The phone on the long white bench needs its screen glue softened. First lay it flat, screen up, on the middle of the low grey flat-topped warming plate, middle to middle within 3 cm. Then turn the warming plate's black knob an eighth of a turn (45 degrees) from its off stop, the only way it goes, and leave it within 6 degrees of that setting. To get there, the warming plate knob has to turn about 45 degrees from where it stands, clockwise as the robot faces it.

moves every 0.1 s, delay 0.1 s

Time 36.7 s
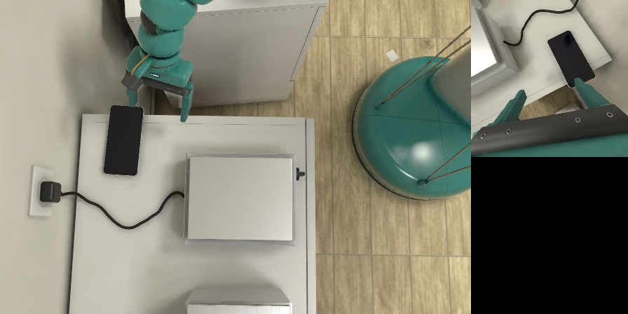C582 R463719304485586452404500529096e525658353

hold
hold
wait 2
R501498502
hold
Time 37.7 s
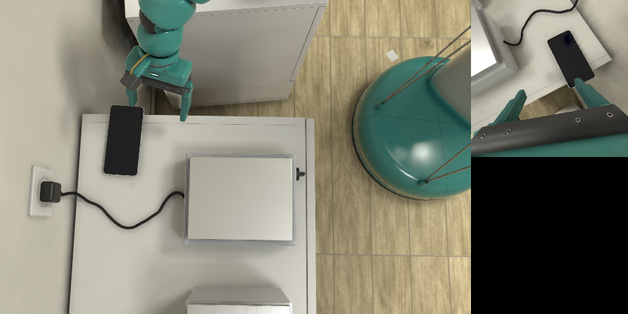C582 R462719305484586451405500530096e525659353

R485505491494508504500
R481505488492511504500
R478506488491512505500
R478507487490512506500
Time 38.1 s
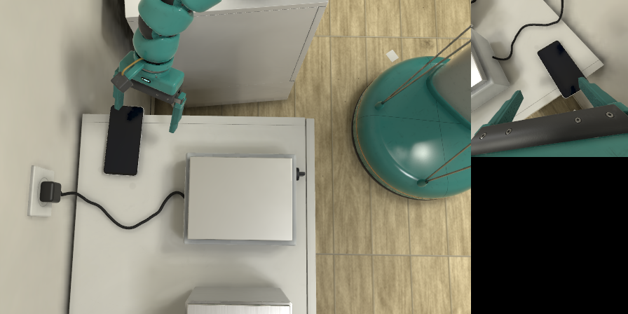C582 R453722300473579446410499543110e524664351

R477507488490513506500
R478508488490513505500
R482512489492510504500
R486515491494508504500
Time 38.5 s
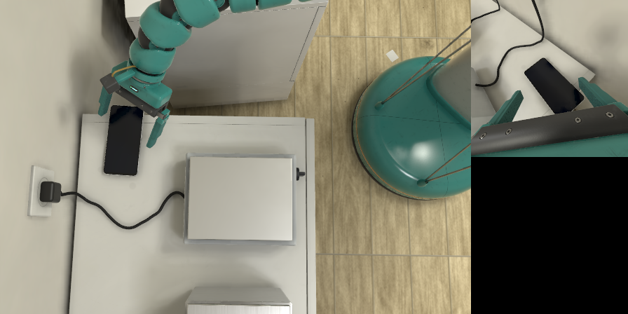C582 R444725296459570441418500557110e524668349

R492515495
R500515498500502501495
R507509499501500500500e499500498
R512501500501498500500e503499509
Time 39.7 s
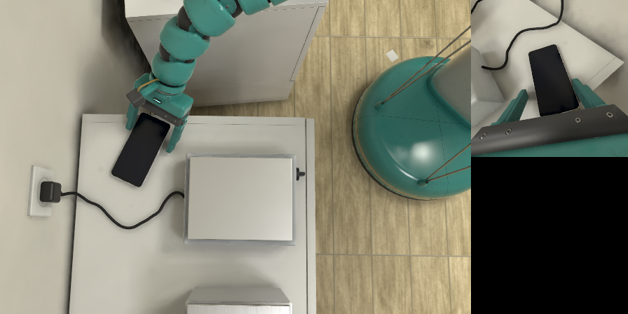C582 R458732293467574441412500548088e527663351

R506498499
hold
hold
hold
hold
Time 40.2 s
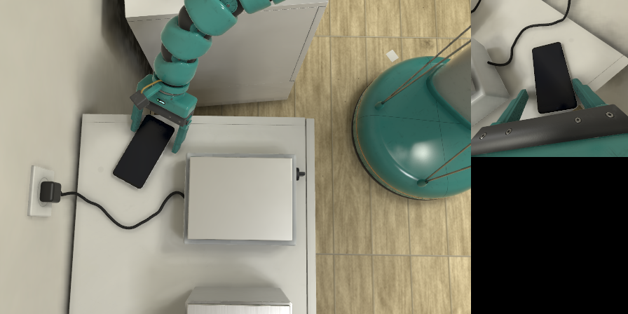C582 R459732293469574441412500547088e527663351

hold
R502498498
hold
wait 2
R500499500503500499500
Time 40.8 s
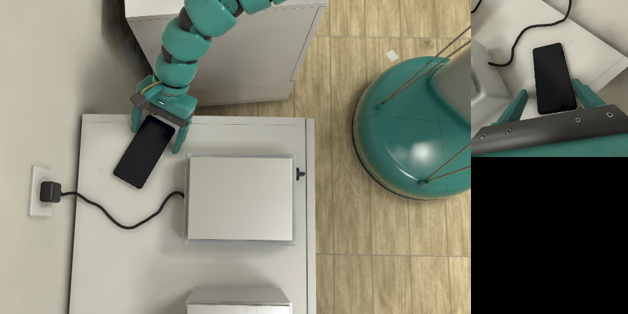C582 R459732292469574441412500547088e527662351

R498499500506501498500
R496499499508501497500
R496499499509501496500
R498499499508501495500
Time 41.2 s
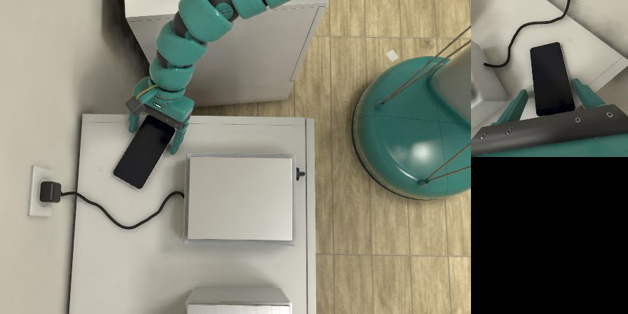C582 R457732292470579446412499547088e524658346

R499498500506501497500
R500499501504501499500
hold
R502498500
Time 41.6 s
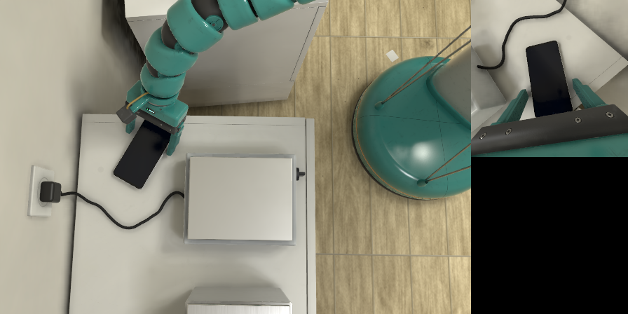C582 R456732292474584453412499548088e521654340

R502498500500500500476
hold
hold
R501499500
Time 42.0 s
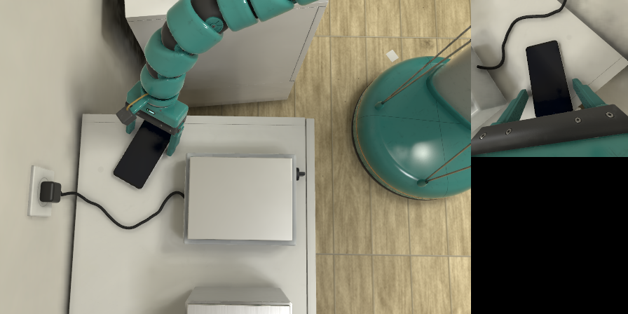C582 R456732291474585454412499548077e521654339

hold
hold
hold
R502499500500500500490
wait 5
Re502511502
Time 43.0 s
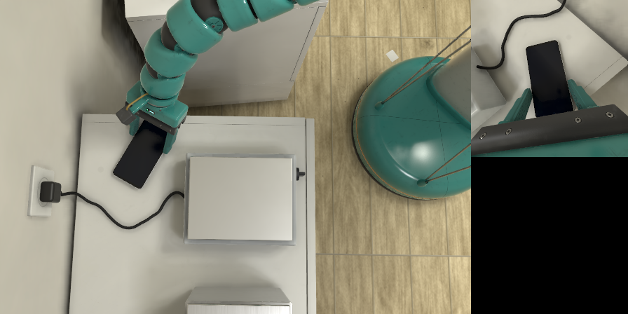C582 R456732292474585454413499548071e521654339

Re503515503
Re504519503
Re503519501
R501499499e504519500
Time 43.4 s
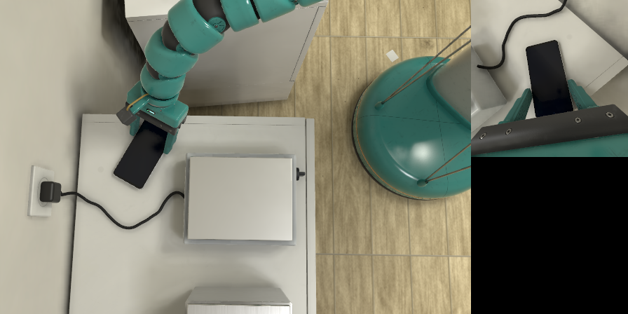C582 R456732292474585454412499548071e522658340

Re504519499
Re504518498
R501498500e502517496
R503497499e504513497
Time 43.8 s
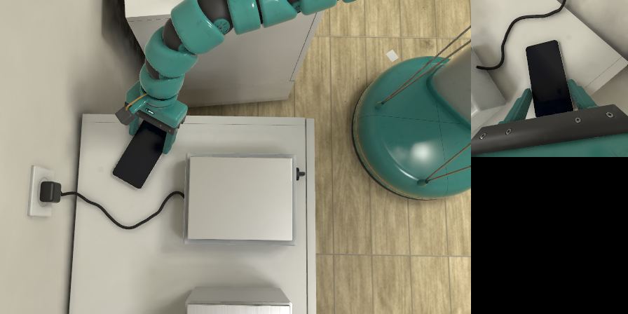C582 R456732292474585454412500548071e524665340

R506488497e507510497
R508476495500502501500e510506496
R511463493500505501500e512496495
R514456491500507500500e513491490
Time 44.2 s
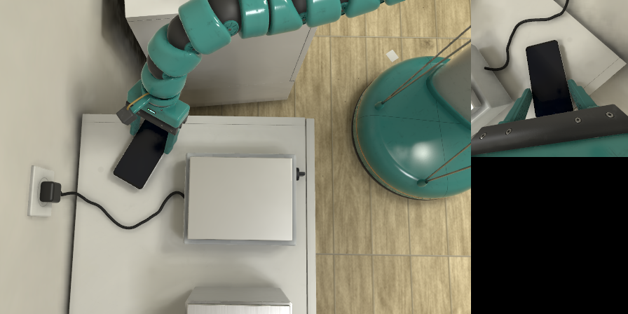C582 R458726291473585455414499551071e530670337

R516452489499510500500e517492483
R519455486499512500500e521494475
R523468483500514500500
R528482480500517500500
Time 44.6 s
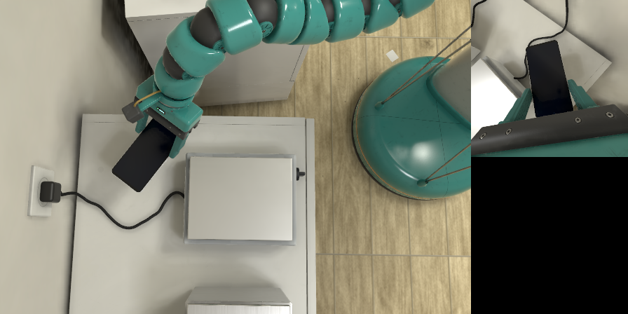C582 R465707286465585459423499564071e540670326

R531495479500518500500
R532499479500518500500
R532499480501519500500
R532499480501519500500
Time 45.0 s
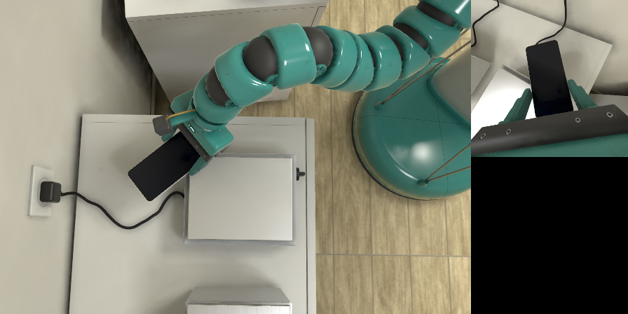C582 R477706279458585468440500580071e553675310

R532498480500519500500
R532499480500518501500
R533499480501518501500
R533499480501519500500
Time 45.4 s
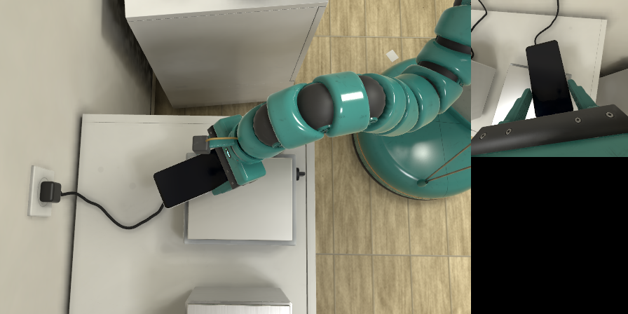C582 R492706271450585482467500594071e573679290

R534499479500519500500
R534499480500518500500
R529505483500515501500e531498478
R522512487500511501500
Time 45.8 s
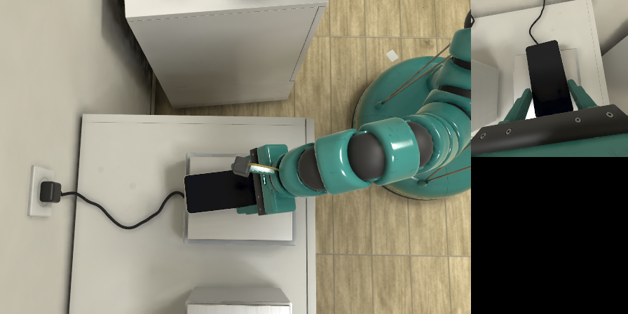C582 R504707264448585495491500600071e584679281

R513515492500506500500
R505512496
R501506499
hold
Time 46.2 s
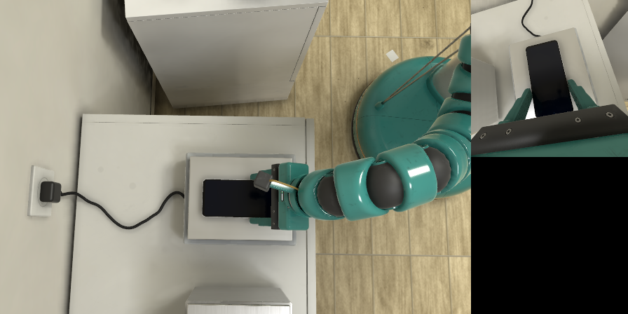C582 R510713260447585501502500600071e591682278

hold
R501500499500500500521
hold
hold
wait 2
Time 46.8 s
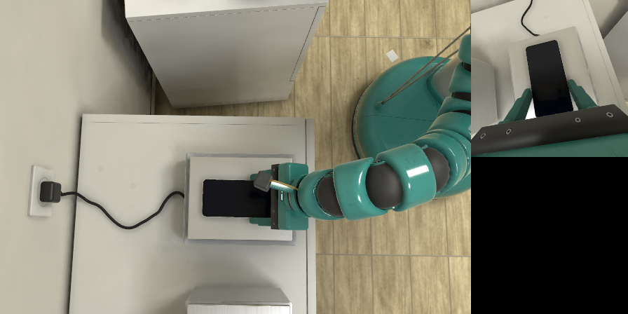C582 R510714260447585501502500600077e590682278

hold
hold
R506491500500500501500
R512483500500500502489
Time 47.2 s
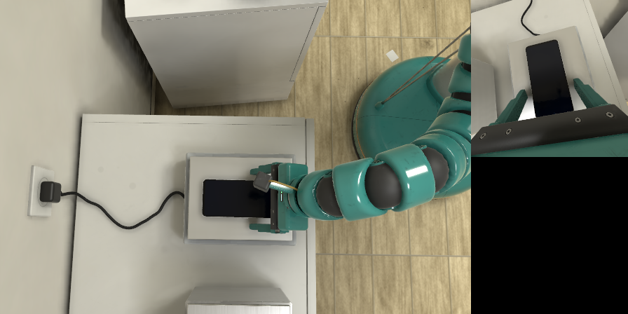C582 R510713260447585501502500600092e591682278

R523484502500500506500
R535492506500500511479
R543498509501500515500e570522502
R546501511502501517488
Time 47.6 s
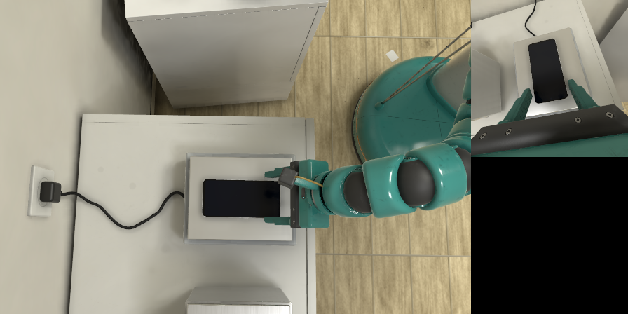C582 R521708262438578500501501600071e611686276

R543504511502501517500
R539506511501501518489
R530514511501501518500
R519521512501501518489
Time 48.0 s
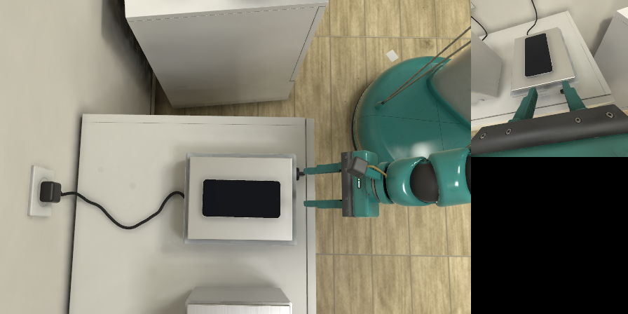C582 R538710267421561501502501600048e637700286

R510527511501500517500
R507529510501500516495
R506524509501500513500
R505516507500500510500
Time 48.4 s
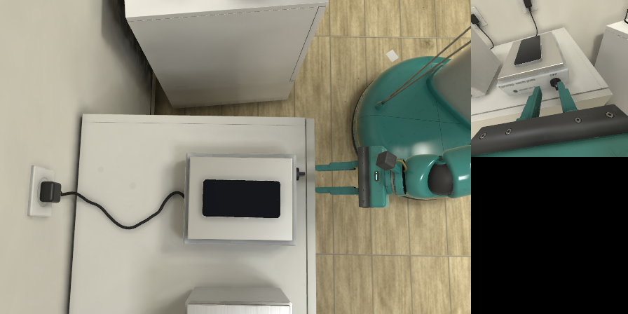C582 R542720271410543502502500600032e643713298

R503510504500500506500
hold
hold
hold
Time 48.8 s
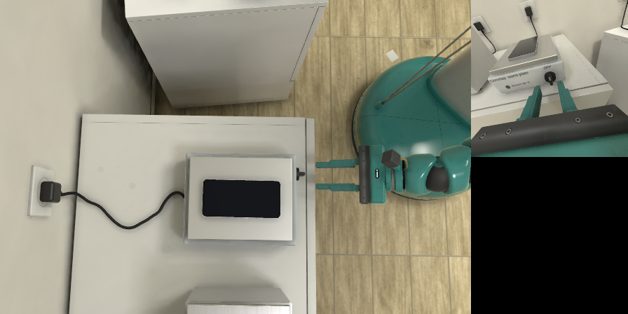C582 R542725273406534502503500600032e644720305

hold
hold
hold
R501500501
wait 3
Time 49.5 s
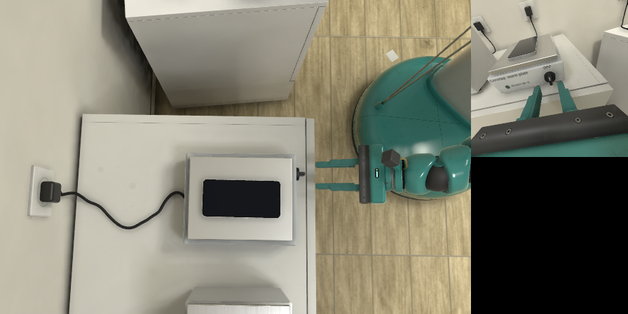C582 R542725273406534502503501600032e644720305

R495502502500500500485
R489504503
R487503503501500499500
R489501502
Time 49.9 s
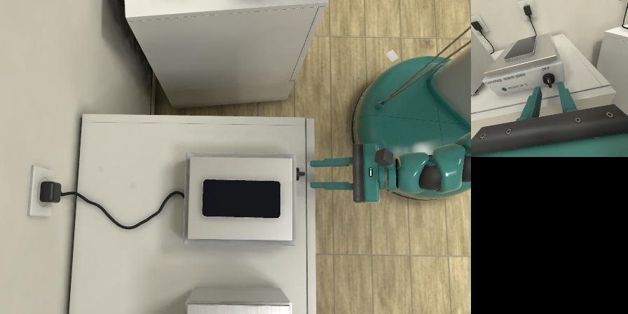C582 R539726273406534502503500600032e642721305

R492500501500499500500
R494499501
R497499500
Re501497497
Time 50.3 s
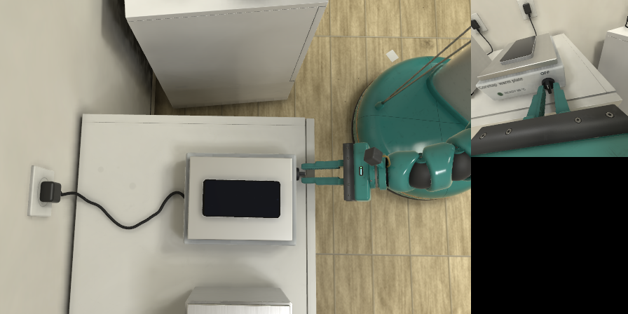C582 R535727274406534502502500600017e639721304

R501499500
R501499500500500500483
hold
hold
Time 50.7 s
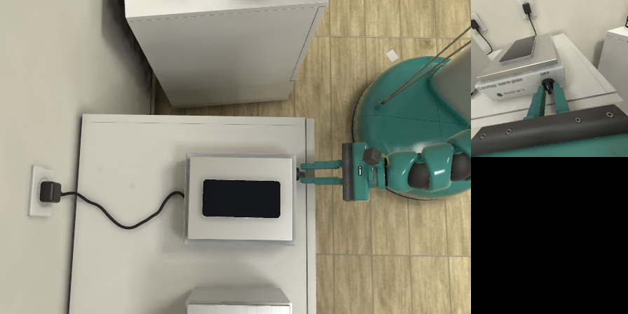C582 R535727274406535502502500600017e639720303

hold
hold
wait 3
R502499501496500500500
R502499501492500501500
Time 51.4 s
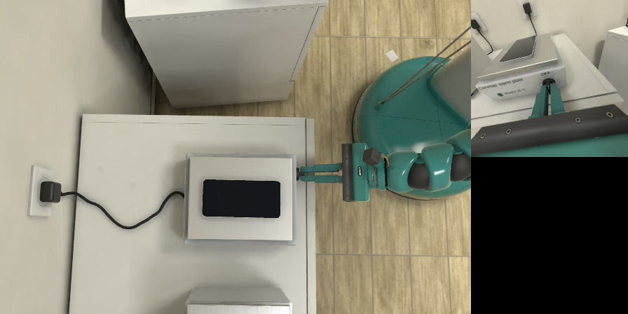C582 R535727274406535501502501600007e639720304

R502498501488501501500
R501498501484501501500
R501498501482501501500
R501498501483500501500
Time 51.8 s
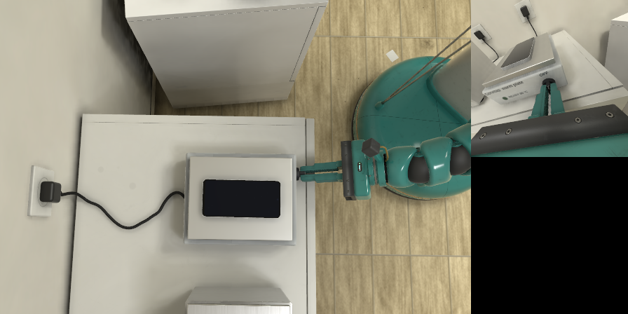C582 R535727274406534496502517598007e641719305

R502498501483500501500
R502498501483501501500
R502498501483501501500
R502498501483501501500
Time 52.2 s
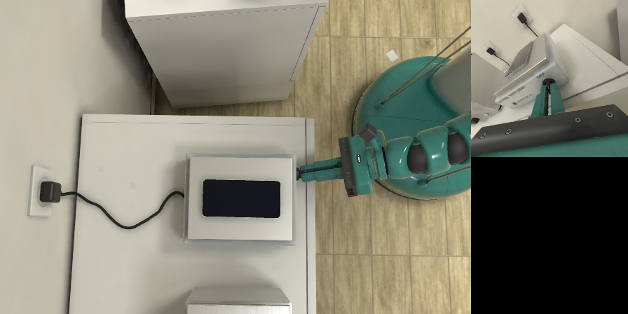C582 R535727274406531486501545589007e644718308

R502498501483501501500
R502498501484501501500
R502498501486501501500
R502498501489500500500e504496499
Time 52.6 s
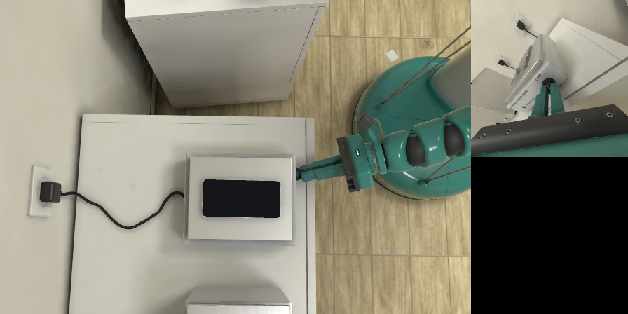C582 R535727274406526479501565576007e647718309

hold
hold
hold
R501499500
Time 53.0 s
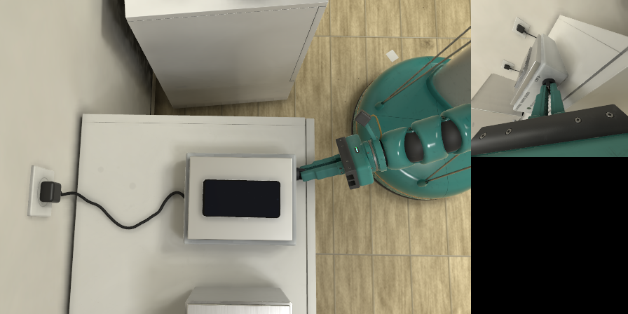C582 R535727274406524477501570571007e647717309

hold
hold
hold
R501499500500500500525
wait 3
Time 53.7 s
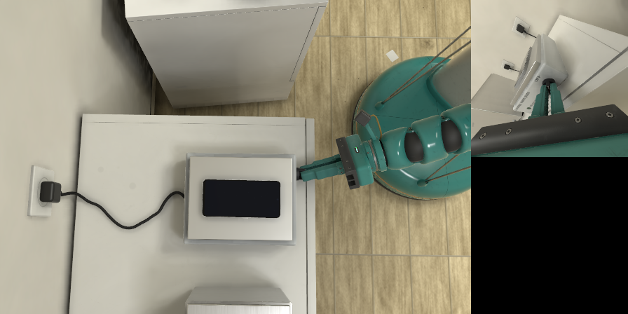C582 R535727274406524477501570571007e647717309

hold
hold
R506498500
R516496500500500501500
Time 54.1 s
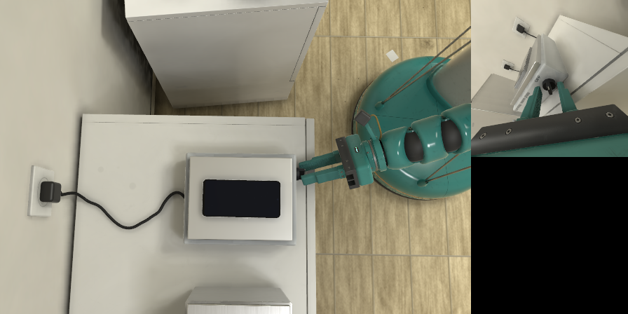C582 R536726274406524477501570571032e648717309

R525489500500501501531
R530476500
R528469500500500500527
R523472500e513496511
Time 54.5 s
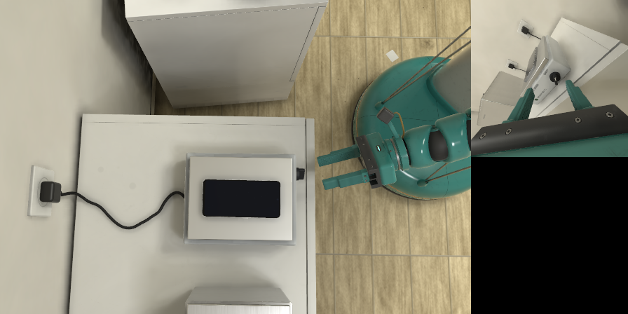C582 R547718273406525477501571571080e658709310

R515479500500501501500e503508512
R507488499e499508506
hold
hold
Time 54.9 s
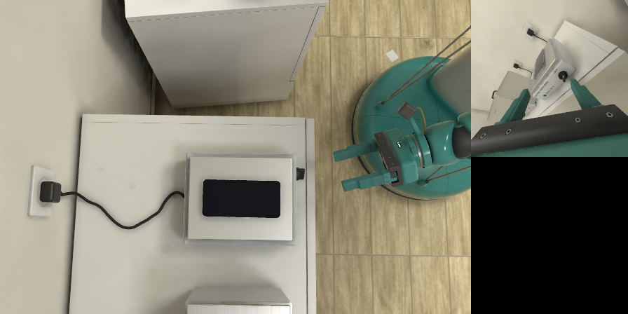C582 R551713274406524477501571571080e659710313

hold
hold
hold
hold
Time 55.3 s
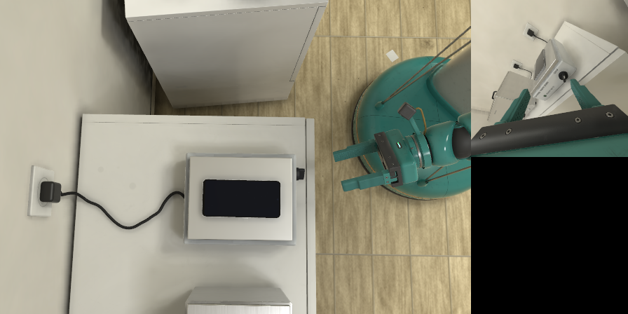C582 R550713274405524478501571571080e659711313

hold
hold
hold
hold
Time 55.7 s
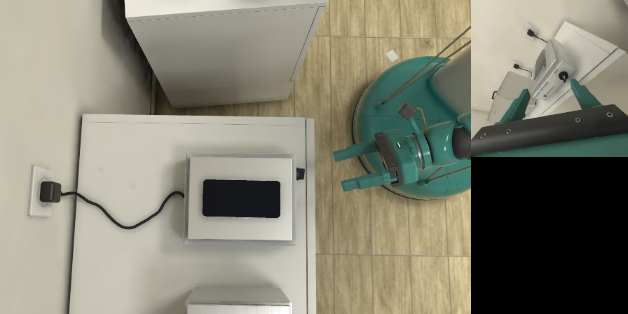C582 R550713274405524478501571571080e659711313

done
